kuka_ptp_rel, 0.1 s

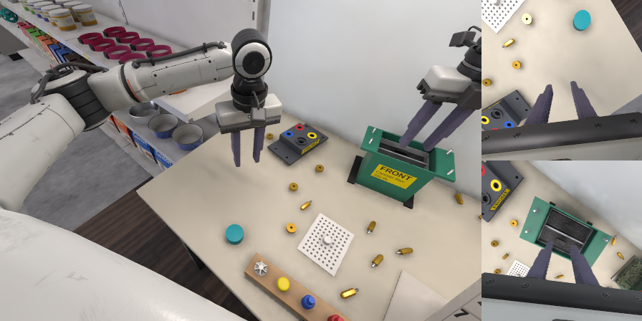R joints 98 18 -94 42 -84 94 15, 629 -215 174, 0 0 -100, 15 -99 0, 40. L joints 78 34 -73 97 81 -101 100, 476 155 114, 1 0 -100, -63 77 0, 40. Torso joints 394. Base. Head 23 49. Camera 142 31 510, 61 26 -75, 39 -92 0

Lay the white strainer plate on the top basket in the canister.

R: PTP_REL {A1 0.10, A2 -0.43, A3 0.07, A4 -0.71, A5 -0.04, A6 0.44, A7 -4.29}
L: PTP_REL {A1 -0.53, A2 -2.82, A3 -0.60, A4 0.38, A5 -0.88, A6 0.12, A7 2.38}
